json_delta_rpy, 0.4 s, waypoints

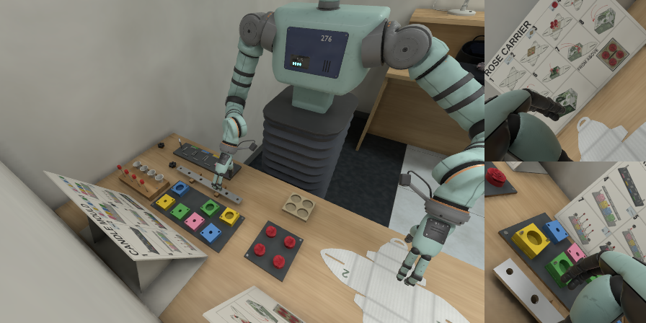R 406 -137 870, 0 -1 -100, 100 3 0, 58, tips 13 4 104, 18 74 105, 4 75 105. L 450 401 982, 0 0 -100, -100 0 0, 81, tips 13 10 103, 18 -89 104, 3 -89 105. Base. Camera 813 236 1467, -60 -43 -67, -56 83 -3

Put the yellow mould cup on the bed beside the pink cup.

{"right": {"position": {"x": 88.1, "y": 80.3, "z": -17.0}, "rotation": {"roll": 0.4, "pitch": -0.1, "yaw": 0.2}, "grip": 0.71, "thumb": {"thumb_x": 0.0, "thumb_y": 1.0, "thumb_z": 0.0}, "index": {"index_x": 0.0, "index_y": -0.2, "index_z": 0.0}, "middle": {"middle_x": 0.0, "middle_y": -0.1, "middle_z": 0.0}}, "left": {"position": {"x": -0.1, "y": 0.3, "z": 0.2}}}
